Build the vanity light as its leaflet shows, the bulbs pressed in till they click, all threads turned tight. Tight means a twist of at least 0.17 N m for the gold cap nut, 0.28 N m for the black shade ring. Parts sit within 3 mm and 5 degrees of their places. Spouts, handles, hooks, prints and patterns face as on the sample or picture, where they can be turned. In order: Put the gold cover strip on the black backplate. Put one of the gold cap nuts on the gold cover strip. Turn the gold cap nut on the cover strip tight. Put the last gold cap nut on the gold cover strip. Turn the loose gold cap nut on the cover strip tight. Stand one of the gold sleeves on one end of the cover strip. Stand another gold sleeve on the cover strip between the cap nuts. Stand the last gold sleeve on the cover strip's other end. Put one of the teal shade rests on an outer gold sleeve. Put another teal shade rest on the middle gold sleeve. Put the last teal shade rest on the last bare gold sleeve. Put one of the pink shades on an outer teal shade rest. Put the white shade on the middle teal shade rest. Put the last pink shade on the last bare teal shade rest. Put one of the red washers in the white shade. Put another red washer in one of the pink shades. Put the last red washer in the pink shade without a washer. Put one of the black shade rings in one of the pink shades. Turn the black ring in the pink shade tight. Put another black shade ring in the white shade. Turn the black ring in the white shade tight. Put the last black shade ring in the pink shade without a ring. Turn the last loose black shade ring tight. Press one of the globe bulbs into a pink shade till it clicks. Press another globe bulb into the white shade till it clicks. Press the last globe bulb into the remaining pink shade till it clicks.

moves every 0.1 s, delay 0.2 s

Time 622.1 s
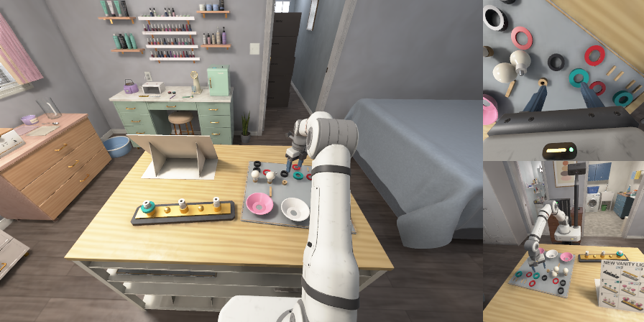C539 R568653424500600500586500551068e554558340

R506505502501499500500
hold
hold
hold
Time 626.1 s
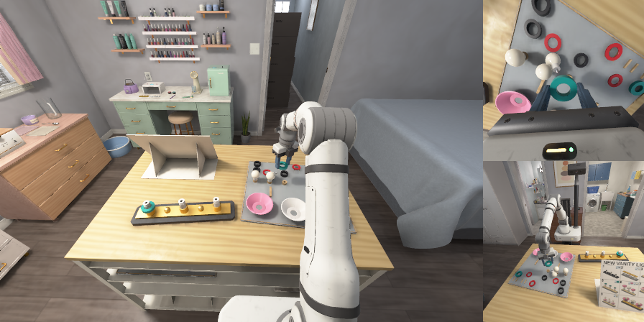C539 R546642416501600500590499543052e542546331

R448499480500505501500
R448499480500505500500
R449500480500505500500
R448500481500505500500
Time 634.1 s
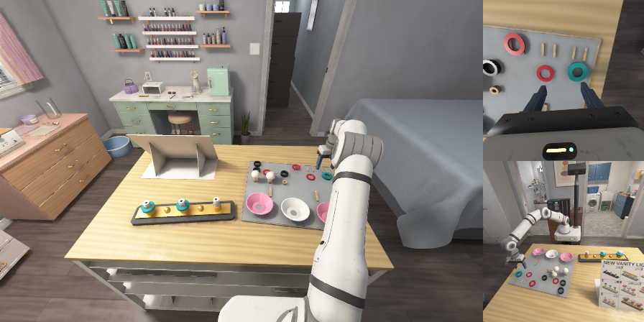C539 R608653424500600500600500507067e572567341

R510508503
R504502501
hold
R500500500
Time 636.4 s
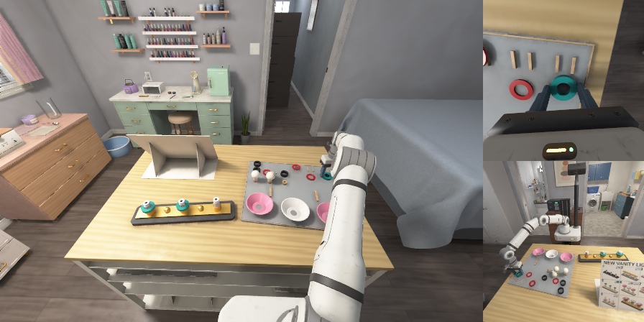C539 R615668427500600500600500507053e578582346

hold
R500489500
R499479500
R495475499
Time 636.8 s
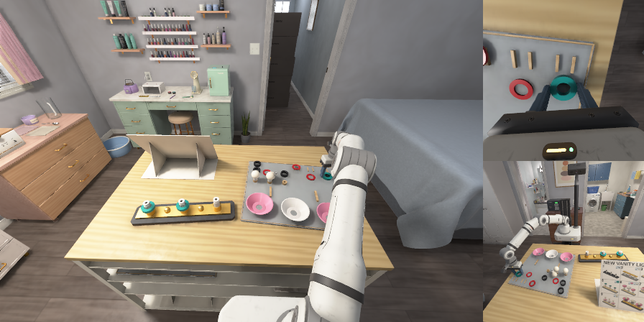C539 R615668427500600500600500507052e578582346

R488478496
R474481491
R460482485
R451486482
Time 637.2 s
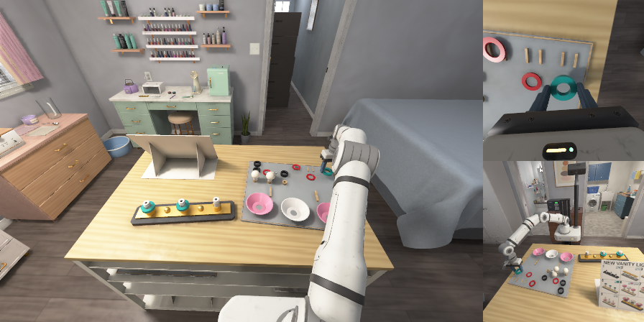C539 R609657425500600500600500507052e574572343

R449490482
R448493482
R447493482
R447493481
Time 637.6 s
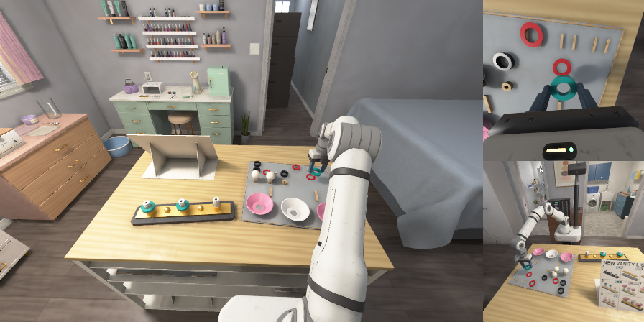C539 R588653417500600500600500506052e563556336

R448493481
R448494482
R448494482
R448494482
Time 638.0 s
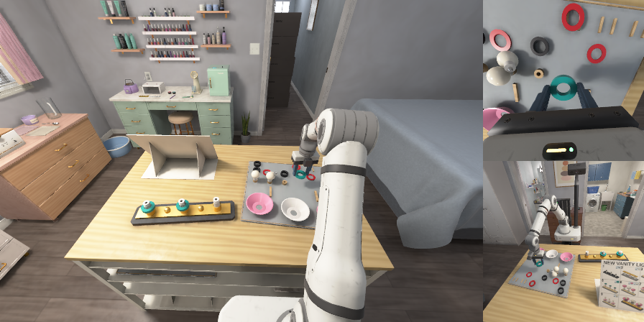C539 R569651410500600500600500507052e554548332

R448493482
R448493482
R448494481
R448494482
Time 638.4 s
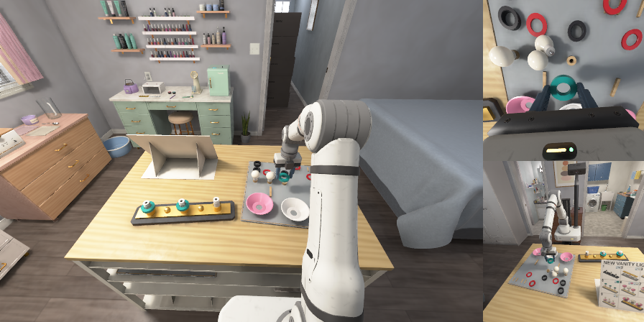C539 R546648403500600500600500506052e544540325

R448494482
R448494482
R448494482
R448494482
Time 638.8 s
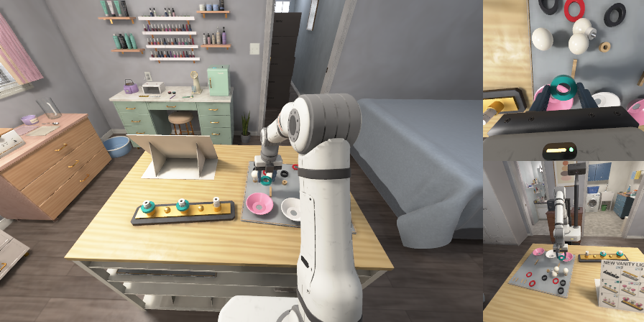C539 R524646395500600500600500506052e534536319

R448494482
R448494481
R448494481
R448494482
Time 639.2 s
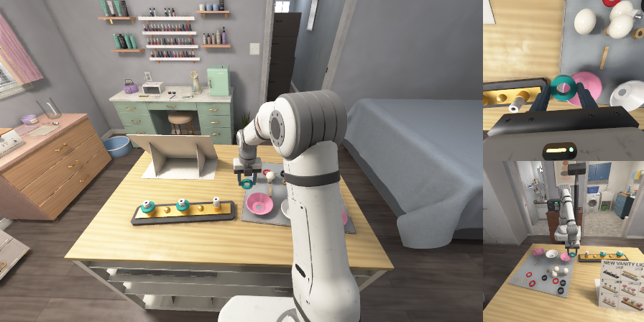C539 R502643387500600500600500506052e525533314

R449494483
R455495485
R463496487
R476497492
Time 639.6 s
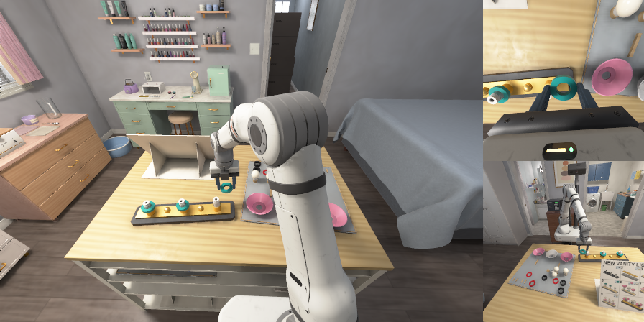C539 R480641379500600500600500506052e516532310

R488498496500500500500
R496499499
hold
hold
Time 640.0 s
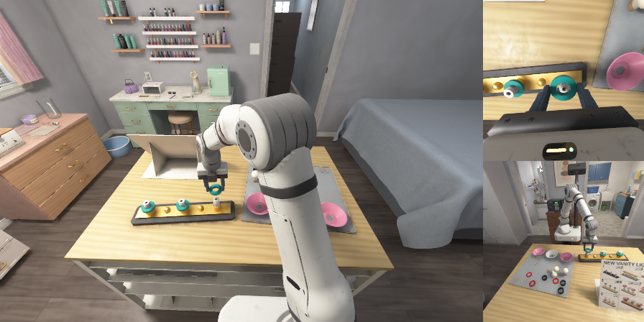C539 R471640376500600500600500507052e511533308

hold
R501504492
R502508485
R501513485
R501517491
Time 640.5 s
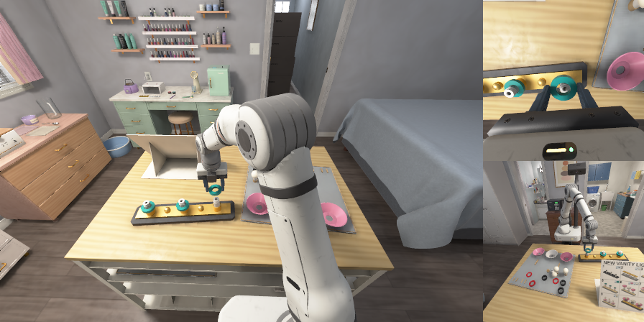C539 R471641375500600500600500506052e511533307

R501520496
R500520498
R500519499
R500518500
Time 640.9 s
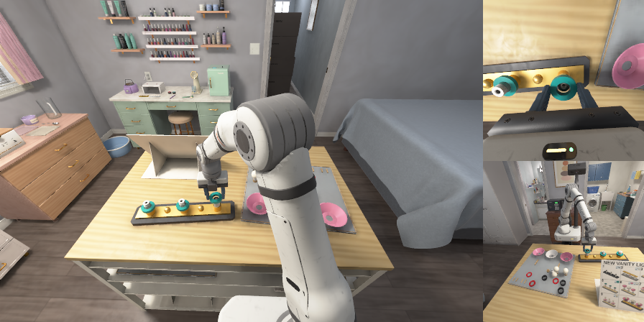C539 R472648370500600500600500507052e510534308

R500514500
R500509500
hold
hold
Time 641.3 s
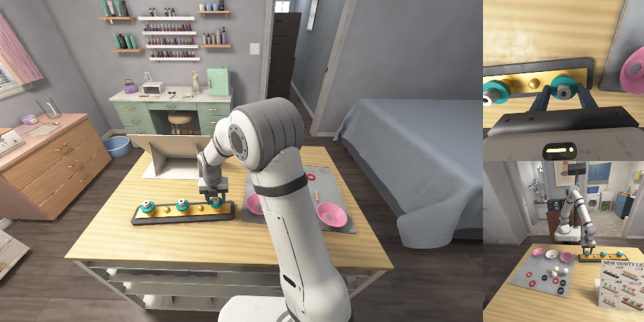C539 R472655370500600500600500506052e508536311

hold
R500500500500500500511
hold
hold
hold
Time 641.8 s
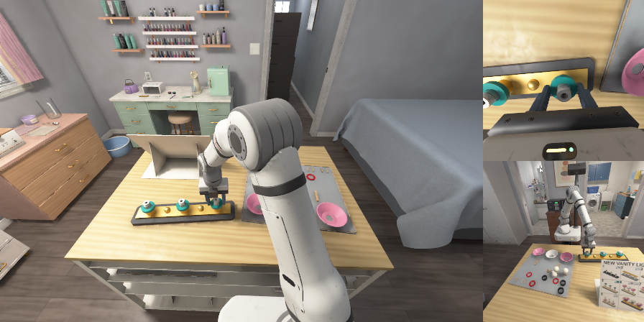C539 R472656370500600500600500506052e508536311

hold
hold
R500493500
R500482500
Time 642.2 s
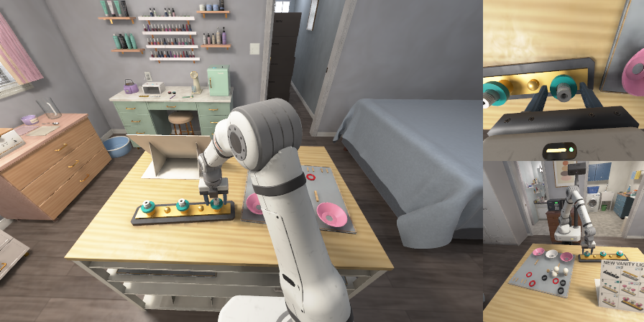C539 R472656370500600500600500506063e508536311

R501475500
R501476500
R510481499500500501500
R526489498500500503500
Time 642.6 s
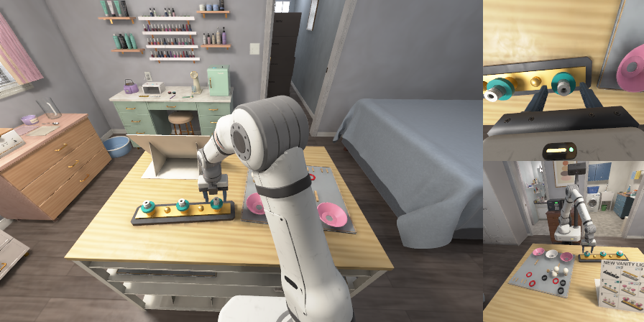C539 R472648371500600500600500506063e511533308

R542494497500500505460
R550497497499500507460
R552498497499500508460
R553499496500500507466
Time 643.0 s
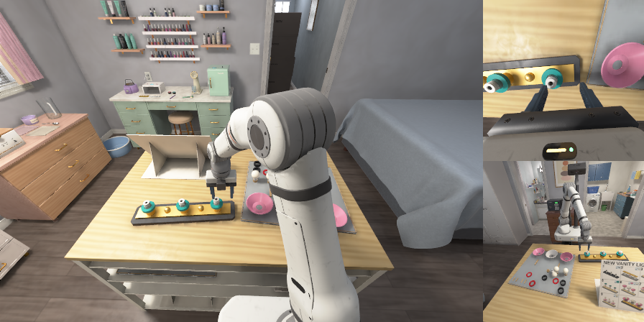C539 R482644370496600500600504507063e517529304

R553500496500500506500
R553500496499500506500
R553500497499501507500
R553499497499501507500
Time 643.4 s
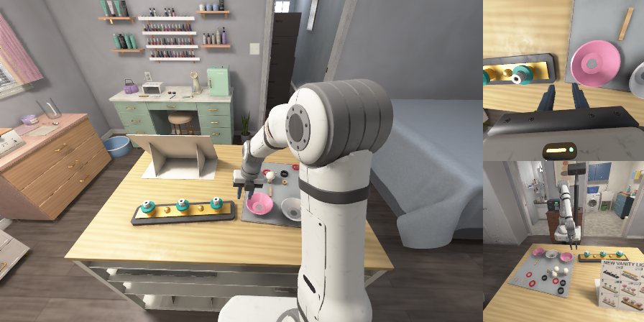C539 R504644369485599499599515507029e529526301

R553499496500500506500
R553500496500500506500
R553500496499500507500
R553499497499500507500
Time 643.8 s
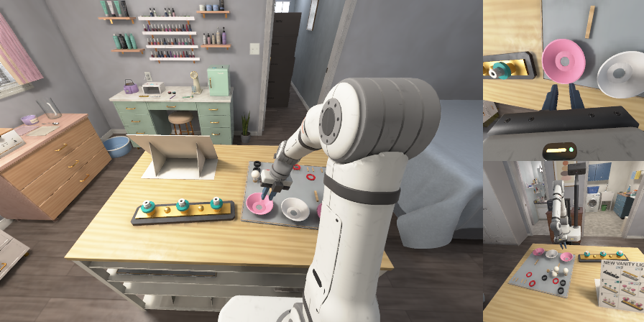C539 R527644368475597499597526506022e540525300

R553499497500500506500
R553499497500500506500
R553500497499500507500
R553500497499500507500
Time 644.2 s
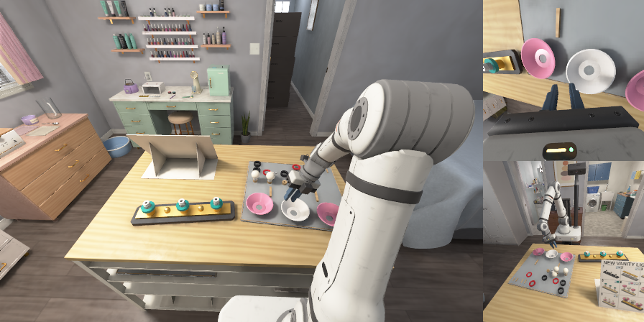C539 R550643366465593498593535506022e551526301

R553500497499500506500
R552500497500500506500
R552504497500500507500
R552509497499500507500
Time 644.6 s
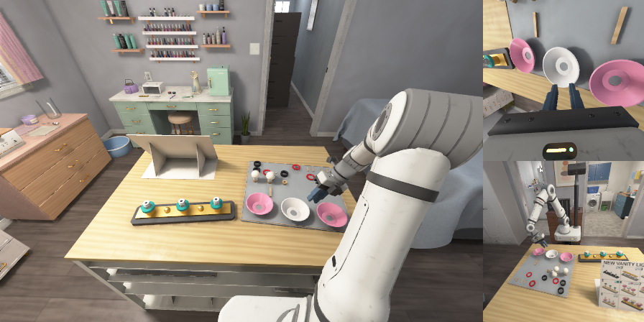C539 R572643365455589497589545505022e564531305

R551515497499500507500
R548520497500501507500
R543523497500501506500
R535522498500500505500
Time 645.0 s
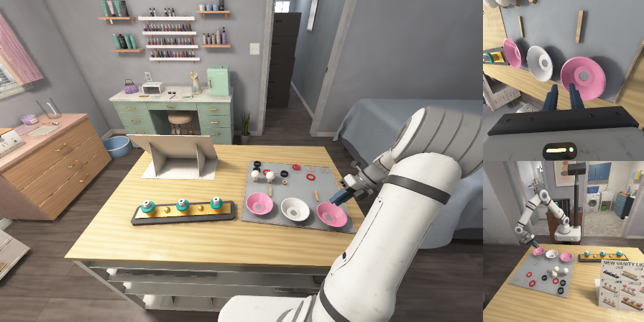C539 R597647364445583497583556505022e584543311

R524518499500500503500
R514511499500500502500
R506504499
hold
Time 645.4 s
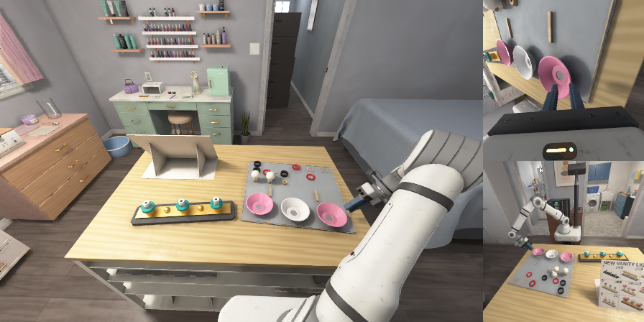C539 R610656363439579497579561504022e594553314

R500500500
hold
hold
R495508500
R490516500
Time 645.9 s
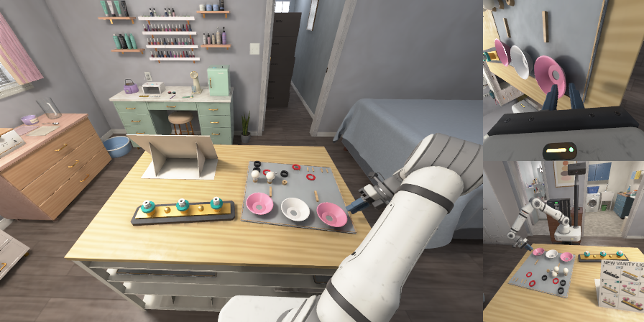C539 R611657363439579497579562505022e595554314

R488518500
R489516499
R491511499
R494507500
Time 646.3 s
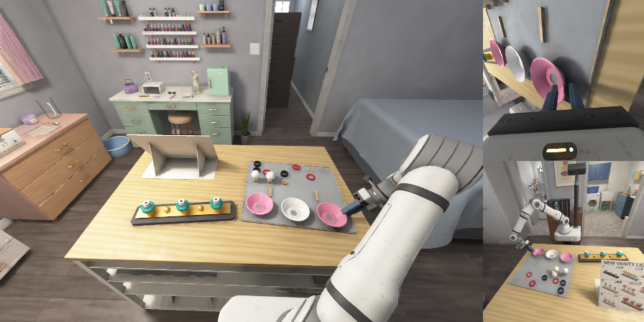C539 R607663363439579497579561505022e595555316

hold
hold
R500499500500500500478
hold
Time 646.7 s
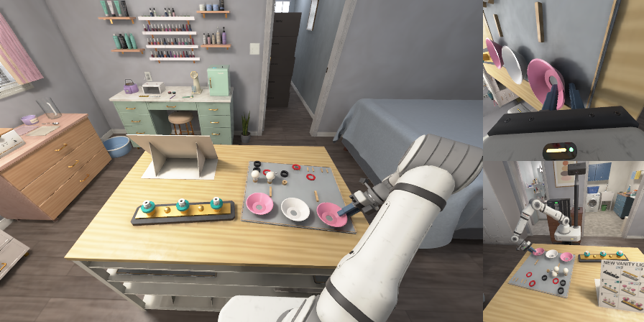C539 R606665363439579497579562505022e595555316

hold
hold
hold
hold
hold
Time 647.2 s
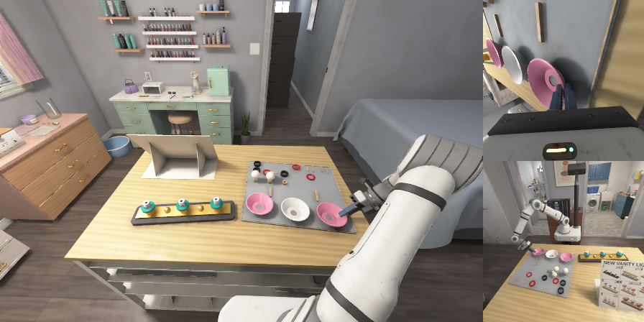C539 R606665363439579497579562504003e595555316

hold
R500489500
R499478500
R493472500
R484471500
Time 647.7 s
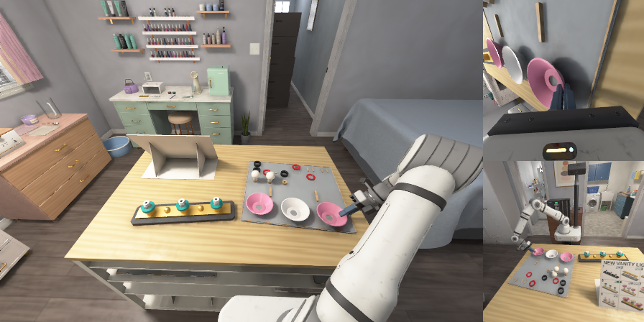C539 R606664363439579497579562504002e594555316

R471471502
R461470502
R453474503
R450479503
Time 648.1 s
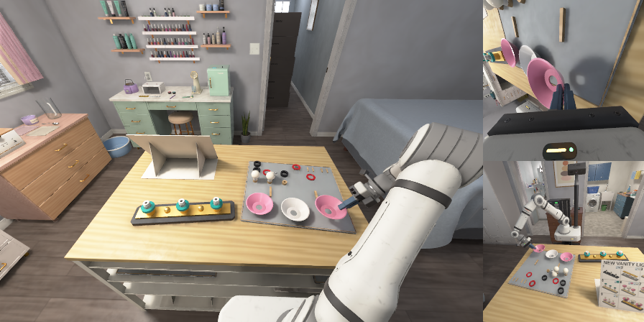C539 R599652363439579497579561505002e587546312

R448486503
R447491503500499500500
R446495503
R445496504
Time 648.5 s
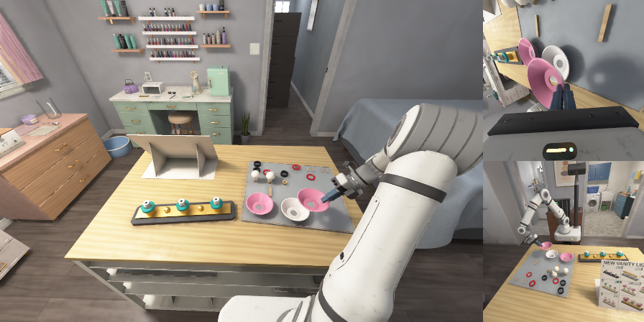C539 R575643364439579497579561505002e570535308

R445497503
R446497503
R446497503
R446497503
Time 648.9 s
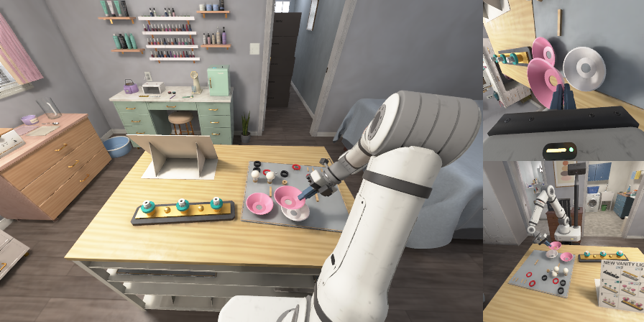C539 R552641366439579496579561505002e558530307

R445497504500500500500
R446497504
R446498503
R446498503
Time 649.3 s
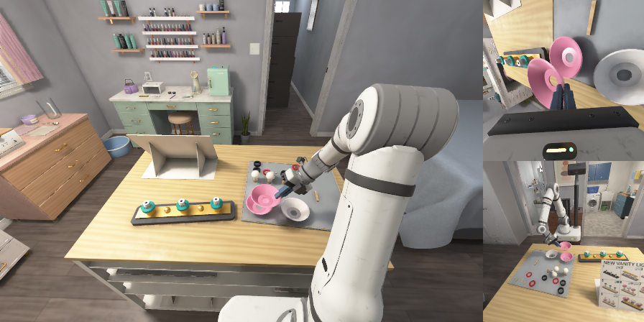C539 R531640367439580496579561505002e550528306

R445497504501499500500
R445497505
R445497504
R446498504
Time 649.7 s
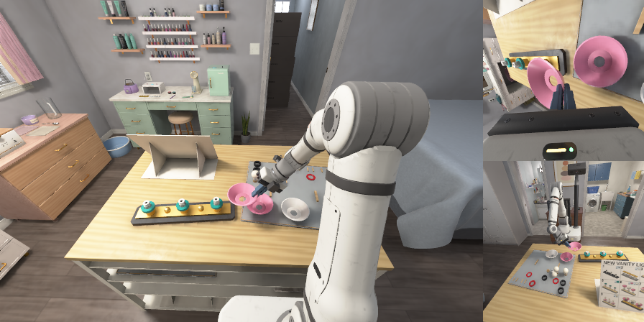C539 R508639368440580496580560506002e541527305

R446497505
R445497505
R445497504
R445498505
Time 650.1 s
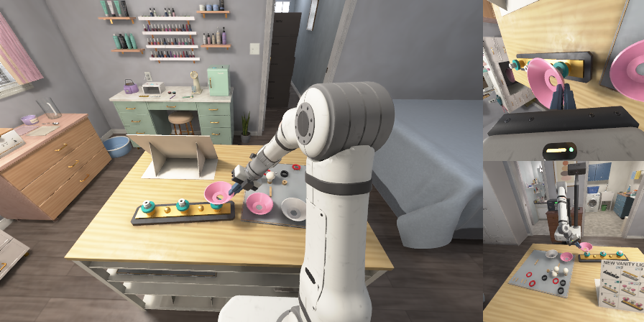C539 R485638369440580496580560506002e531528306

R445498505
R445498505
R445497504501500500500
R445497505
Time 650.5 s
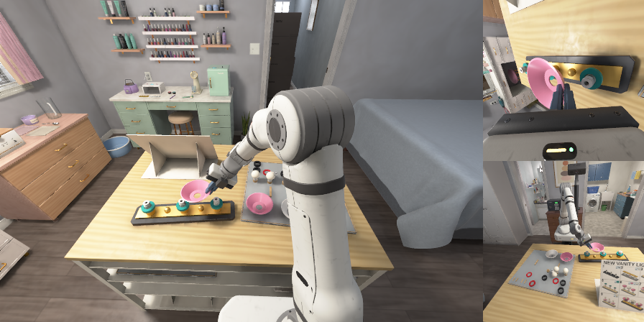C539 R461638371440580496579560506002e521530308

R445497505
R445498505
R445498504
R446498504500499500500
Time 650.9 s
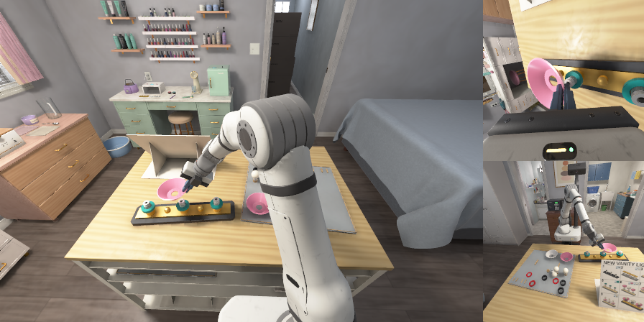C539 R438636372440580496580560507002e510534310

R453497504
R462498504
R476498503501500501500
R487499501
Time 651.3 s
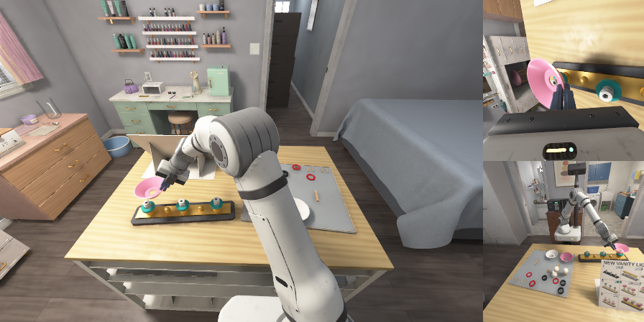C539 R414635373441580495580559507002e497542314

hold
R499499500
hold
hold
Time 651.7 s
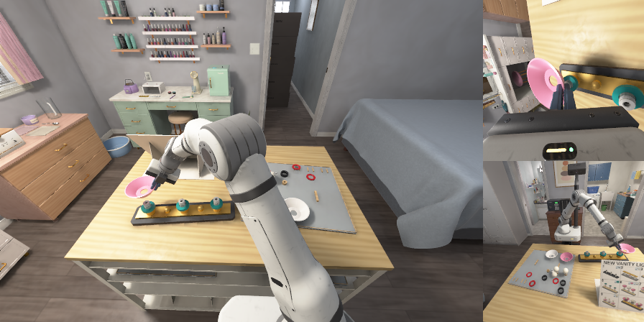C539 R408635374440580496580560508002e495544314

R503504492
R505508484
R506511480
R505514483
R503517490
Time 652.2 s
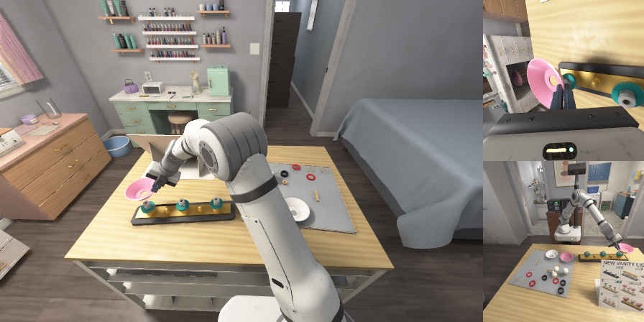C539 R410638370440580496580560508002e496542312

R501518497
R501518500
R501517500
R500512500
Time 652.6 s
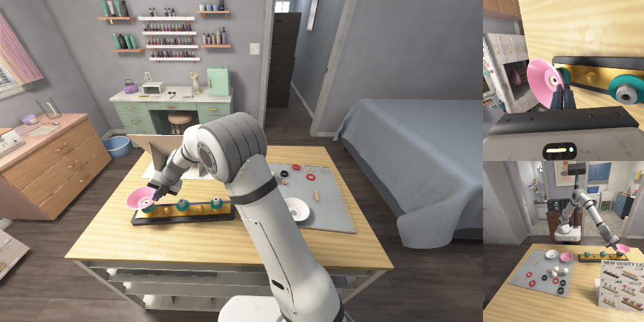C539 R411645366440580496580560508002e495543313

R500507500
hold
hold
R500501500
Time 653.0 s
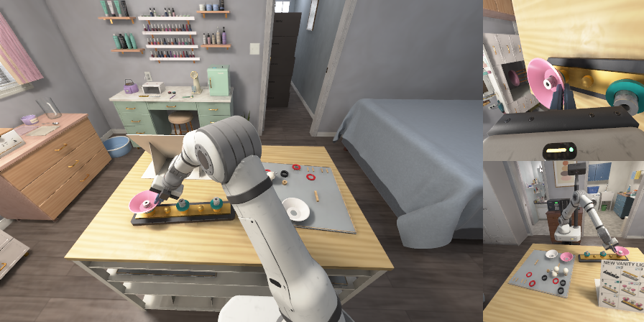C539 R411649366440580496579560508002e494545314

hold
R500501500500500499518
hold
hold
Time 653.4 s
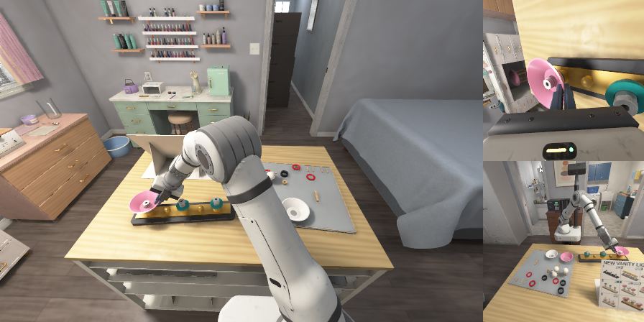C539 R411649366440580496579561508002e493545314

hold
R501498500
R507490500
R516481500
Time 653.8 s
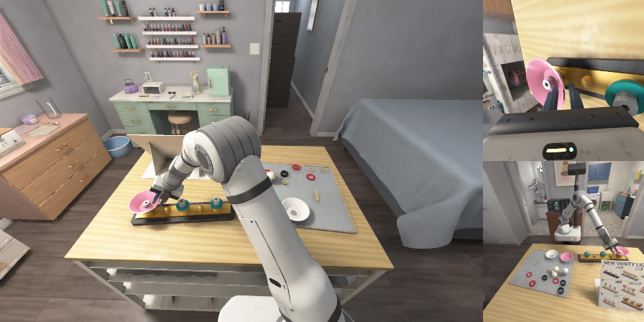C539 R411650366440580496580560508020e493545314

R528476501
R539479500
R548487501
R554494500
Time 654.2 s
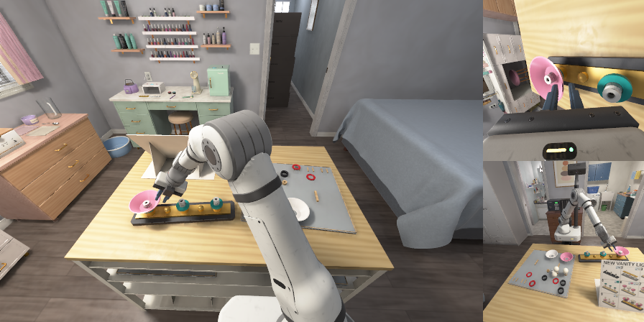C539 R417643366440580496580560508020e499540312

R557498501499500500500
R557499501
R557500501
R556500500500499500500
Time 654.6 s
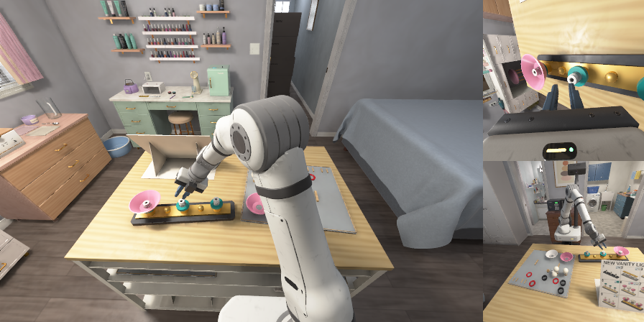C539 R442639367440580496579560507020e514532308

R557500500
R557500501
R557500501499500500500
R557500501
